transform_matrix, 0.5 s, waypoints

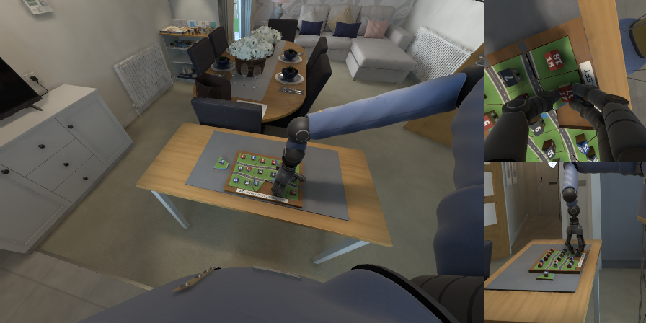R 546 -206 51, 1 1 -100, -79 62 0, 16, tips 0 -20 177, 15 20 178, -15 18 178. Base. Camera 133 -8 766, 64 -1 -77, -2 -100 0
matrix: -0.617 -0.787 0.009 0.546 -0.787 0.617 0.010 -0.206 -0.013 -0.001 -1.000 0.051; gripper: 0.016; thumb: 0.000 -0.020 0.177; index: 0.015 0.020 0.178; middle: -0.015 0.018 0.178
base: 0.000 0.000 0.000

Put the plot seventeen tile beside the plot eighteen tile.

matrix: -0.617 -0.787 0.009 0.546 -0.787 0.617 0.010 -0.206 -0.013 -0.001 -1.000 0.053; gripper: 0.022; thumb: 0.000 -0.023 0.177; index: 0.015 0.024 0.178; middle: -0.015 0.021 0.178
